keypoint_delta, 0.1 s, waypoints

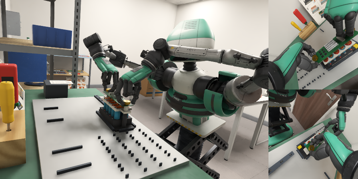R -89 189 731, 0 100 1, 82 0 -57, 15, tips 13 31 124, 25 61 125, 6 61 125, -10 43 56, -22 42 51. L 0 188 590, 0 100 0, 91 0 42, 29, tips 15 -25 124, 24 -69 126, 6 -69 125, -10 -40 66, -22 -39 60. Base. Camera 313, 3 24 97, 99 -13 0

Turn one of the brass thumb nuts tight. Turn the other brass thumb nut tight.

R502500501510500492487500508t517537481i496479491m499483492r500499500l500500500 L500500500505500502497500499t500500500i500499500m500500501r500500500l500500500 B500500500
